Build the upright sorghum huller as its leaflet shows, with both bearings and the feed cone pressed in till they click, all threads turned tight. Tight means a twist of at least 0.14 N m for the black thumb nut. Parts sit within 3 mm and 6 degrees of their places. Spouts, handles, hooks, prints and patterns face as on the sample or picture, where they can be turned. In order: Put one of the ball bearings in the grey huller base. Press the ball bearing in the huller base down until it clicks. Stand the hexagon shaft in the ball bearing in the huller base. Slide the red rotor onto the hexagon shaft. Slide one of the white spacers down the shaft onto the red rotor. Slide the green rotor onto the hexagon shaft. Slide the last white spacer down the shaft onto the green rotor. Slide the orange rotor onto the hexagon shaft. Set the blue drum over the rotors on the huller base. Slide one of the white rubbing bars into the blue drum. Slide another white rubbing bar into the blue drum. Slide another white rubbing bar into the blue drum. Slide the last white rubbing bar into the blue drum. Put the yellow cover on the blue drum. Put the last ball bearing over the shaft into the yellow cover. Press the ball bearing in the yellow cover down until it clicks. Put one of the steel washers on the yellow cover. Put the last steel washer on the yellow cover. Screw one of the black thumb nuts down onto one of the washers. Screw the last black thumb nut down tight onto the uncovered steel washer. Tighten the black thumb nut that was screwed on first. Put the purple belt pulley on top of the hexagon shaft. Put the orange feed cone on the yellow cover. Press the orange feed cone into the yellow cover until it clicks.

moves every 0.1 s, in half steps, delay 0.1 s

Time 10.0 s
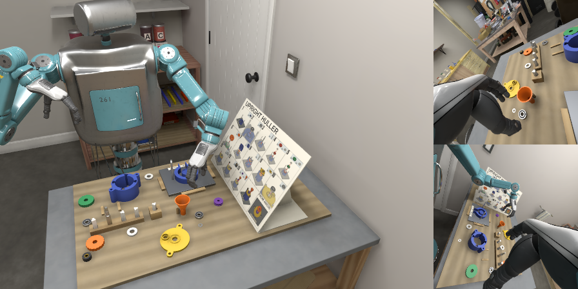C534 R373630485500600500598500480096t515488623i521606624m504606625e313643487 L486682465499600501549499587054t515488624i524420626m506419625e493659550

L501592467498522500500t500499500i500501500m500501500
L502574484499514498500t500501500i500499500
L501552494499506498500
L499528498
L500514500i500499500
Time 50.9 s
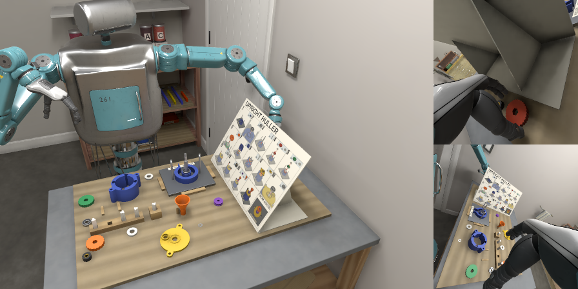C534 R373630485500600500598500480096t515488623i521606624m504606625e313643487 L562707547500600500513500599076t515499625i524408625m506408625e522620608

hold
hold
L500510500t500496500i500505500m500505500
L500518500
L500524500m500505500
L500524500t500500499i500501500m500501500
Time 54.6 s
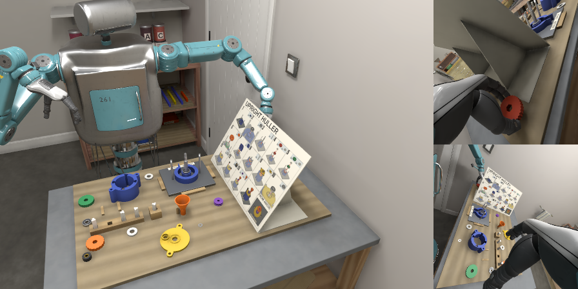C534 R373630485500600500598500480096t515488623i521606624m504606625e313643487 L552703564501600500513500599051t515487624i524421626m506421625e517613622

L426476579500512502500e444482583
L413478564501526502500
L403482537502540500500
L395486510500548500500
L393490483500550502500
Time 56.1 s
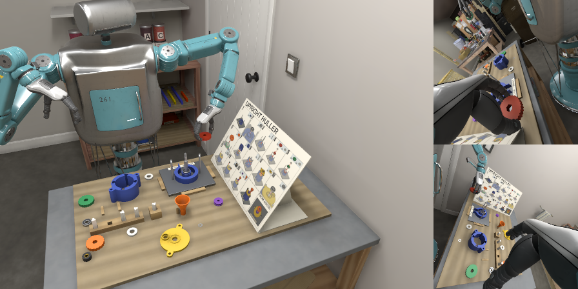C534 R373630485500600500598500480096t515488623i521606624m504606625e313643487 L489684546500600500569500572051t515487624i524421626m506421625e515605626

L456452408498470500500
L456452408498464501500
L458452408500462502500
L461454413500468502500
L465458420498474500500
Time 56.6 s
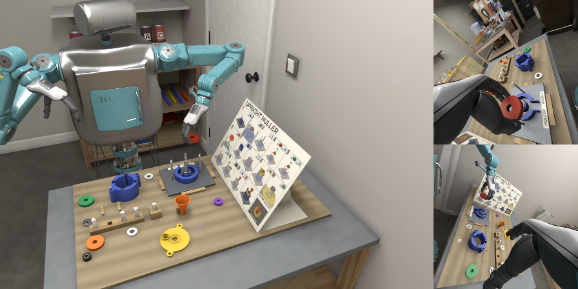C534 R373630485500600500598500480096t515488623i521606624m504606625e313643487 L477672522500600500547500588051t515487624i524421626m506421625e522616609

L473468438
L481478459500494500500
L490488479
L494496490
hold
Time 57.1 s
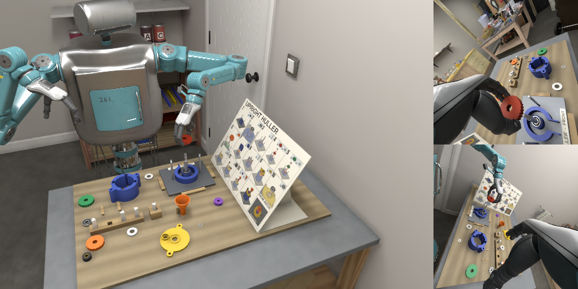C534 R373630485500600500598500480096t515488623i521606624m504606625e313643487 L471666510500600500539500592051t515487624i524421626m506421625e523623591

L500500498
hold
hold
hold
L500512500
L500526500500500502500
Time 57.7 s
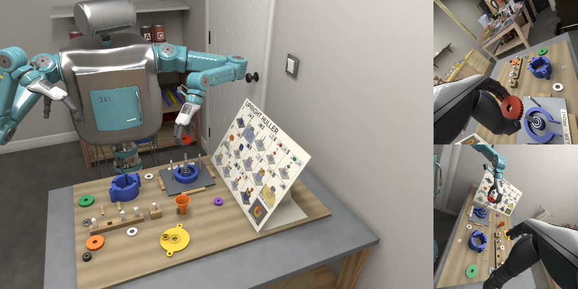C534 R373630485500600500598500480096t515488623i521606624m504606625e313643487 L471665510500600500539500592051t515487624i524421626m506421625e523624590

L502538500
L504544499500500502500
L502546499499500504500
L500544500
L502534500
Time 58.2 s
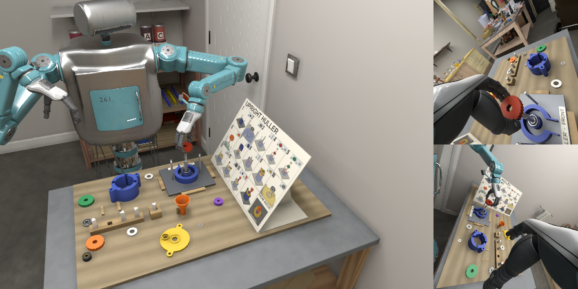C534 R373630485500600500598500480096t515488623i521606624m504606625e313643487 L472675509498600500539501592051t515487624i524421626m506421625e523626592

L500528500
L500528500e499502496
L500532500
L500530500
L500528502
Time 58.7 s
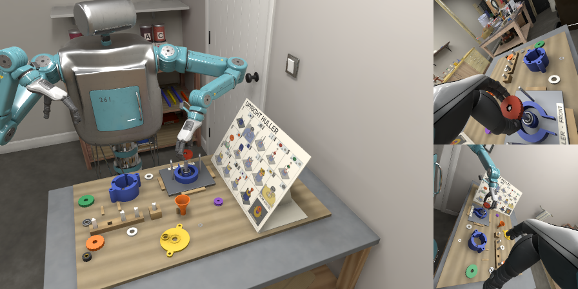C534 R373631485500600500598500480096t515488623i521606624m504606625e313644487 L472684509498600499539501592051t515487624i524421626m506421625e523628592

L500518500
hold
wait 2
L500500502
L500504500
L500508500
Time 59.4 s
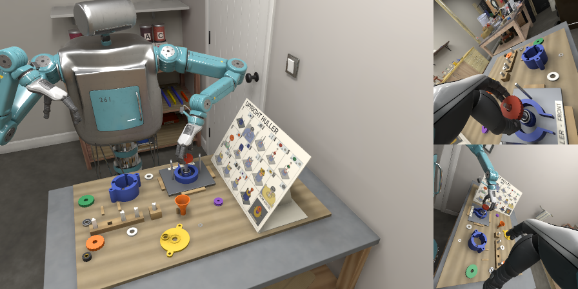C534 R373630485500600500598500480096t515488623i521606624m504606625e313643487 L472688509498600499539501592051t515487624i524421626m506421625e523629591

L500510500
L500508500
L500508500
L500510500
L500510500
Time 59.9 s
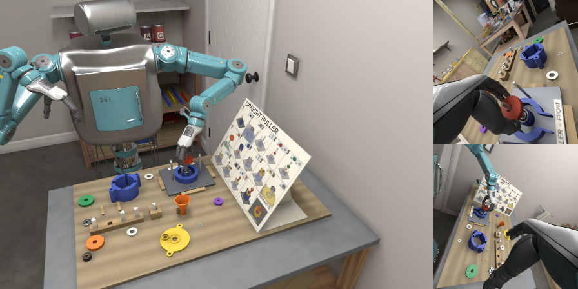C534 R373630485500600500598500480096t515488623i521606624m504606625e313643487 L472690510498600499539501592051t515487624i524421626m506421625e522630591

L500510500
L500512500
L500512500
L500512500t500483498i500508499
L500510500
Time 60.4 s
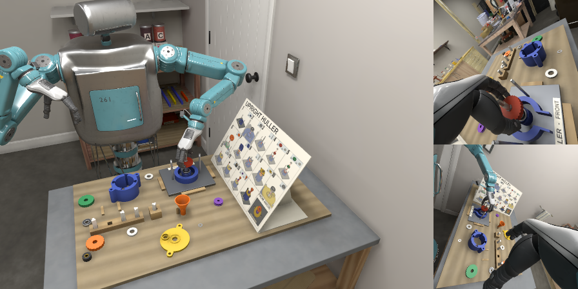C534 R373630485500600500598500480096t515488623i521606624m504606625e313643487 L472693510498600499539501592051t515487624i524421626m506421625e522631591

L500512500
L500512500
L500512500
L500510500
L500510500
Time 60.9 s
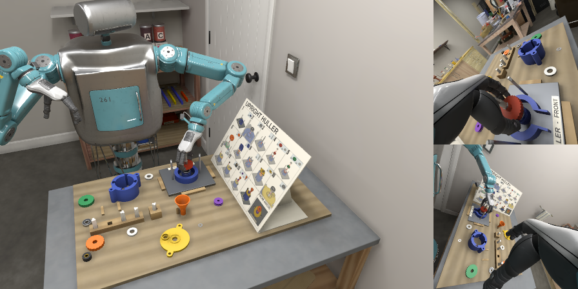C534 R373630485500600500598500480096t515488623i521606624m504606625e313643487 L472696510498600500539501592051t514487624i524421626m506421625e522632591

L500512500
L500512500
L500512500
L500512500
L500512500
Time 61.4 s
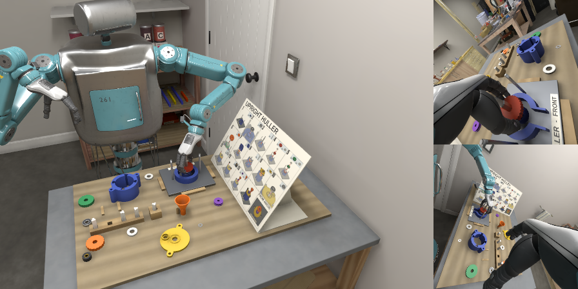C534 R373630485500600500598500480096t515488623i521606624m504606625e313643487 L472699510498600499539501592051t514487624i524421626m506421625e522634591

L500510500
L500508500
L500508500t502483498
L500506500
hold
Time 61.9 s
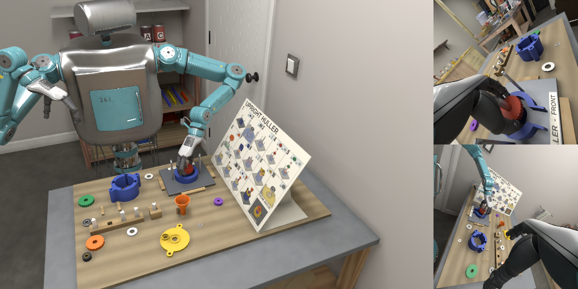C534 R373630485500600500598500480096t515488623i521606624m504606625e313643487 L472701510498600499539501592051t514487624i524421626m506421625e521635590

hold
Lt502487499i499506499m500506499
Lt501496500i500502500m500502500
Lt500501500i500499500m500499500
Lt500501500i500499500m500499500
Lt500502500i500498500m500498500
Lt500502500i500498500m500498500
Lt500505500i500494500m500494500
Lt500505500i500493500m500493500
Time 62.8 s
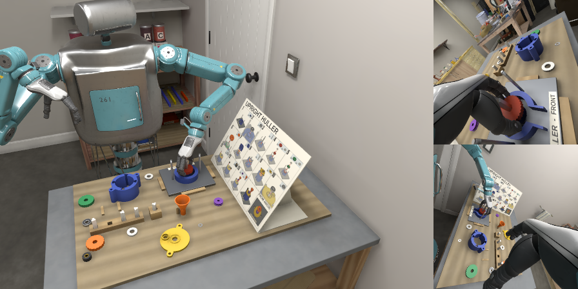C534 R373630485500600500598500480096t515488623i521606624m504606625e313644487 L472702510498600499539501592057t515490624i524418626m507419625e521635590

hold
hold
Li499500500
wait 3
L500498500
L500488500
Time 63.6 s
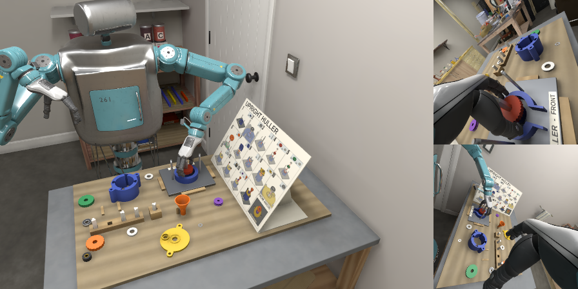C534 R373630485500600500598500480096t515488623i521606624m504606625e313643487 L472702510498600499539501592068t515495624i523412626m507412625e521635590

L499472498
L497446493500498500500
L493422488500496500500
L490404483500494500500
L487396478500490498500
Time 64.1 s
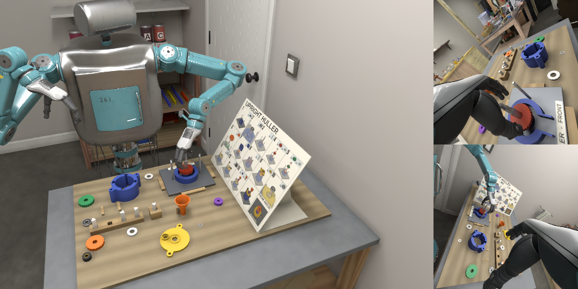C534 R373630485500600500598500480096t515488623i521606624m504606625e313643487 L471689508498600499537501593068t515495624i523412626m507412625e522632590

L485390478500490498500
L487390478500490498500e501474459
L487390478500490498500e499472452
L487390476500488498500e498470446
L487390476500488500500
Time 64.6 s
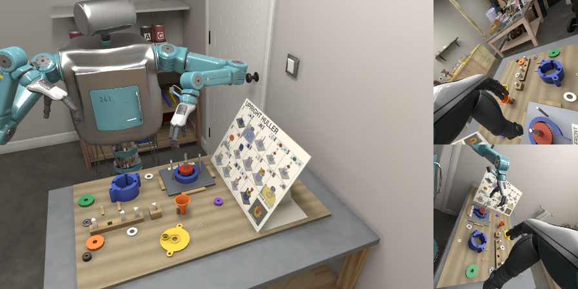C534 R373630485500600500598500480096t515488623i521606624m504606625e313643487 L467660503500600499529501596068t515495624i523412626m507412625e522626581

L487392476500488500500
L487398478500492500500
L488412483500494498500
L493436488
L496460493500498500500
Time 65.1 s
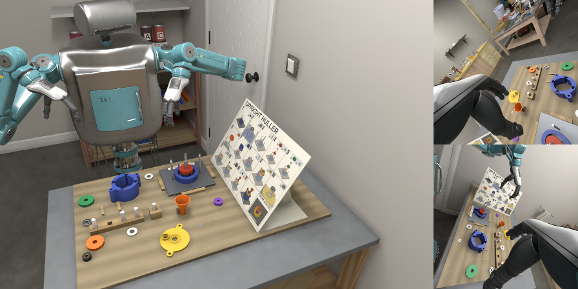C534 R373630485500600500598500480096t515488623i521606624m504606625e313643487 L464634497500600500521500598068t515495624i523412626m507412625e519617566

L499482496
hold
hold
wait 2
B500504501
B498516505
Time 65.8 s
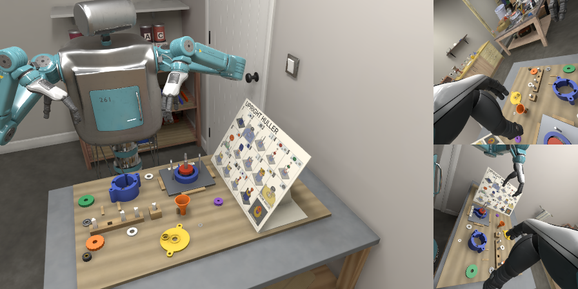C534 R373631485500600500598500480096t515488623i521606624m504606625e313644487 L464631497500600500520500598068t515495624i523412626m507412625e518615563

B496532511
B494545515
B493551517
B493550516
B495541513
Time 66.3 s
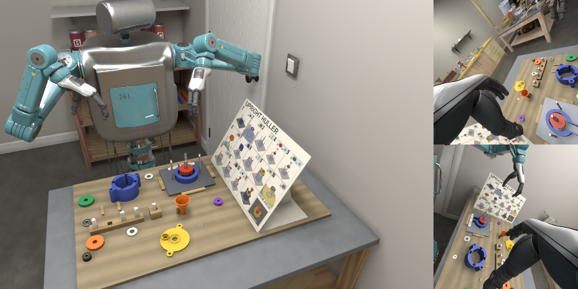C534 R397630494500600500599500484096t515488623i521606624m504606625e333644492 L487631510500600499515501599068t515495624i523412626m507412625e535615576

B497527508
hold
hold
B500500500
Rm500498500
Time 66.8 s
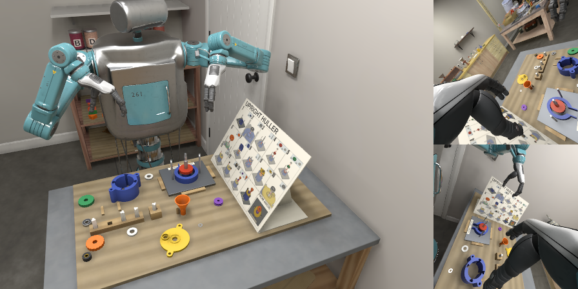C534 R406631498500600500599500486096t515488623i521606624m504606625e347643496 L496631515500600500514500599068t515495624i523412626m507412625e547615586

Ri498500500m500481499
Ri496500500m500456485
Ri495500500m501445462
Rm502459456
Ri498500500
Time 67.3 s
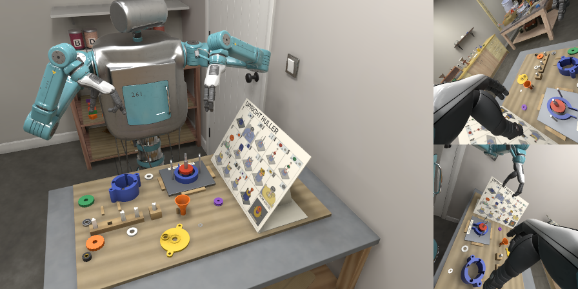C534 R407631498500600500599500486076t515488623i517605624m505553600e348643496 L497631516500600500513500599068t515495624i523412626m507412625e547615586

Rm501496487
Rm501499493
Ri500499500m500500495
R503506503t500506501i500494501
R507518504t500511501i500489501e488506506
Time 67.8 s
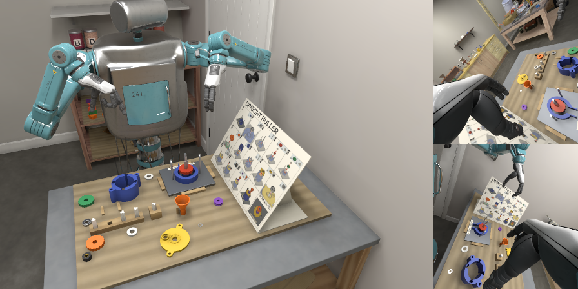C534 R407631498500600500599500486071t515488623i516604624m506544575e348643496 L497631516500600499513500599068t515495624i523412626m507412625e547615586

R515540508502506500500t500512501i499486498e470512514
R522562511504516499500t500511499i499486492e454516522
R529580515507526497500t500511494i500487485e444516528
R535594518507532497500t500512485i501489485e454526530
R536602521509536496500t500511484i500497492
